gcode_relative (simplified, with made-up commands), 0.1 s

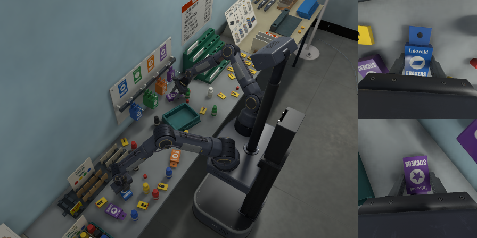R 631 -172 25, 37 39 -84, 82 -57 9, 54. L 444 583 21, 0 0 -100, -22 -98 0, 53. Base. Camera -203 1014 1533, 35 -53 -77, -83 -56 0

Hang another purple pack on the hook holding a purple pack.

T1 G91 G1 X-3.0 Y-1.8 Z5.2 A-1.2 B-1.4 C1.5 S49.8
T2 G91 G1 X0.5 Y-1.3 Z11.8 A0.5 B-0.6 C0.5 S50.0
